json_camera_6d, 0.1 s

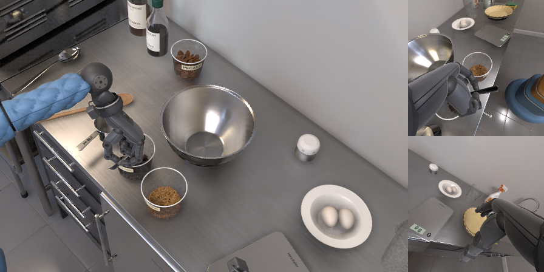R 156 294 754, -8 62 78, 88 -32 34, 96, tips 17 -13 122, 29 106 123, 6 107 125, -18 107 121. L -204 67 1115, -33 85 40, -93 -21 -31, 0, tips 17 -34 108, 24 -53 109, 6 -44 67, -13 -42 60. Camera 1967, 8 -62 -78
{"right": {"position": [0.156, 0.294, 0.754], "rotation": [-0.463, -0.716, 0.522, 0.883, -0.320, 0.343], "gripper": 0.096, "thumb": [0.017, -0.013, 0.122], "index": [0.029, 0.106, 0.123], "middle": [0.006, 0.107, 0.125], "ring": [-0.018, 0.107, 0.121]}, "left": {"position": [-0.204, 0.067, 1.115], "rotation": [0.176, 0.474, -0.863, -0.928, -0.214, -0.307], "gripper": 0.000, "thumb": [0.017, -0.034, 0.108], "index": [0.024, -0.053, 0.109], "middle": [0.006, -0.044, 0.067], "ring": [-0.013, -0.042, 0.060]}}

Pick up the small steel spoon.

{"right": {"position": [0.156, 0.295, 0.754], "rotation": [-0.462, -0.717, 0.521, 0.883, -0.321, 0.342], "gripper": 0.096, "thumb": [0.017, -0.013, 0.122], "index": [0.029, 0.106, 0.124], "middle": [0.006, 0.107, 0.125], "ring": [-0.018, 0.107, 0.121]}, "left": {"position": [-0.203, 0.069, 1.129], "rotation": [0.175, 0.466, -0.867, -0.929, -0.214, -0.303], "gripper": 0.000, "thumb": [0.019, -0.039, 0.105], "index": [0.024, -0.049, 0.107], "middle": [0.006, -0.044, 0.068], "ring": [-0.013, -0.042, 0.060]}}
